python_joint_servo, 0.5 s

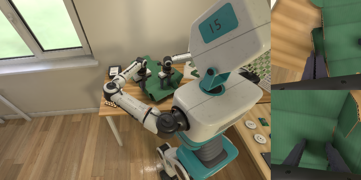R joints 85 24 -98 85 87 -79 58, 496 -94 775, 0 1 -100, 6 -100 -1, 58. L joints 96 29 -97 91 95 -85 64, 490 120 860, 0 -1 -100, 6 -100 1, 2. Torso joints 290. Base. Camera -160 433 1648, 63 -24 -74, -45 -89 -9
right.servo_j([1.487, 0.417, -1.708, 1.488, 1.513, -1.383, 1.017])
right.gripper.move(0.058)
left.servo_j([1.672, 0.509, -1.698, 1.586, 1.663, -1.481, 1.124])
left.gripper.move(0.002)
torso.move(0.290)
base.move(0.000, 0.000, 0.000)

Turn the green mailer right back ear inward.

right.servo_j([1.469, 0.404, -1.725, 1.470, 1.499, -1.370, 1.016])
left.servo_j([1.677, 0.516, -1.711, 1.579, 1.666, -1.486, 1.111])
left.gripper.move(0.030)
torso.move(0.288)
base.move(0.000, 0.000, 0.001)
